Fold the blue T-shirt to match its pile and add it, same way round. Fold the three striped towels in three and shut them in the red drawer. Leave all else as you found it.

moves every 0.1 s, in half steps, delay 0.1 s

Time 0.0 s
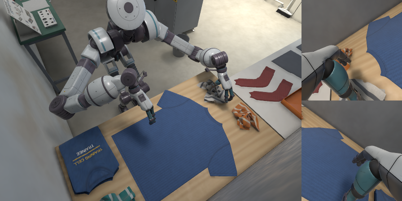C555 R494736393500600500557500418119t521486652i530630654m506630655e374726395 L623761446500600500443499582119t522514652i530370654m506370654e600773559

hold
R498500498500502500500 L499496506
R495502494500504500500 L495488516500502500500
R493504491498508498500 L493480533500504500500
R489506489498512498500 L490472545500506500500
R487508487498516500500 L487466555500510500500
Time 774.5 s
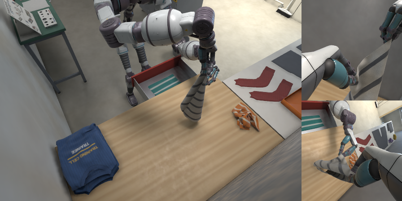C555 R568664408504584446561541567000t524553653i525569655m506556653e455642452 L582710429458535416424538553000t520451653i531438655m505440654e565767581

R499500490511528489500e484504495 L514492503501496488500
R499500492511530487500e479502494 L514490501501496488500
R499498492511530487500 L514488501501494488500
R499504490511530487500 L514488503503494488500
R499502488511530489500 L514488503503496488500
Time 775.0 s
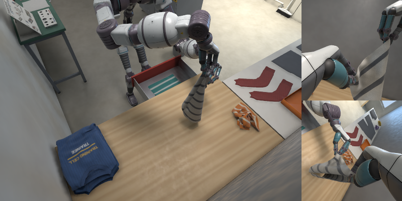C555 R568664406499589454581527551000t524554653i525569656m506556653e451643451 L586708430466541415427545551000t520451653i531438655m505440654e568765581

R499502490511530489500 L516486501501496488500
R501502490511530487500 L516488501501496488500
R499502490511530487500 L514488501503496488500
R497500488511528487500 L514486501503496488500
R497502490510526483500e469508491 L514484501505496486500
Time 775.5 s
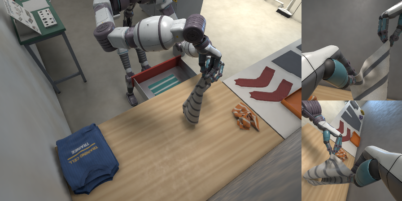C555 R568665404497593465595514528000t525554653i525569656m506556653e447646450 L590705431474546415431552549000t520450653i531438655m505440654e571763580

R497502490508526479500 L516482499506494483500
R495502488506526477500 L516480499508494483500
R495500488506526477500 L516478497508496483500
R495504488506526477500 L518478496508496483500
R497504490506524477500 L520480496508496483500
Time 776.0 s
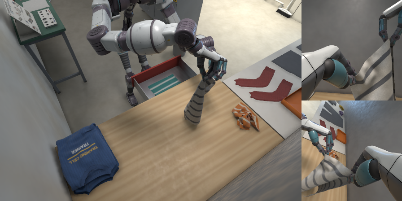C555 R567666401506596472600496505000t525554653i525569656m506556652e438649447 L595700430485554417436559550000t520450653i531438655m505440654e577759577

R499504488506524477500 L520478494510496483500
R499502486506526477500 L522476494510496483500
R499504486506526477500 L521472492508494483500
R497504486506526477500 L521472490508494483500
R499504486506526477500e470512499 L519470488508496483500e531462483
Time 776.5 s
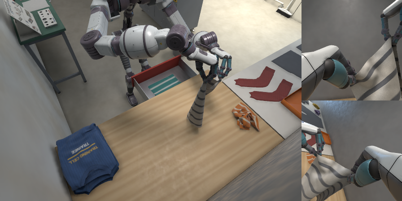C555 R567667398518595475595476480000t525554653i524569656m506556652e429655446 L601694429497562422444564553000t520450653i531438655m505440654e584751574

R499504486506524477500 L521468488508496483500e533460483
R501504486502524478500 L521468488510496481500
R503508484500526478500 L521468484512496483500
R504506480496526478500 L524458480514496483500
R506506477492524477500 L524454476516498482500
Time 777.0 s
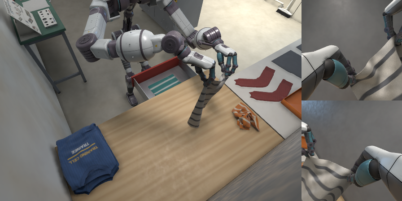C555 R568667394531591472581460458000t525554653i524569656m506555652e422660445 L607687425510568428452567557000t520450653i531438655m505440654e592741568

R510508477490524477500 L525452472516498480500
R512506475490524477500 L527450469516498480500
R514506477492522479500 L525452470514498483500
R512506479492518483500 L524454474511498487500
R508506483493514487500 L516466478509498489500
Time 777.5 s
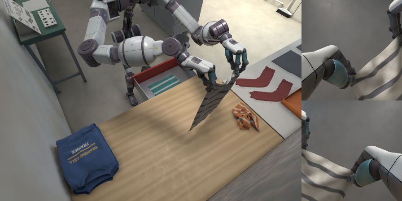C555 R571668387542581459561442446000t525554653i524569655m506555652e422669445 L614674418524575439462566566000t520450653i531438655m505440654e599724557

R505502486495512490500e510516501 L513474485507498491500
R503502494 L505486493
R502498498498502498500
hold
hold
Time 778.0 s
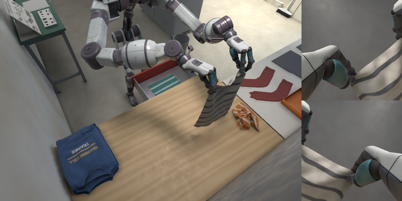C555 R572669384544577453552436444000t525554653i524569655m506555652e424673445 L617669415529577443465564569000t520450653i531438655m505440654e600716553

R500500500
hold
hold
hold
hold
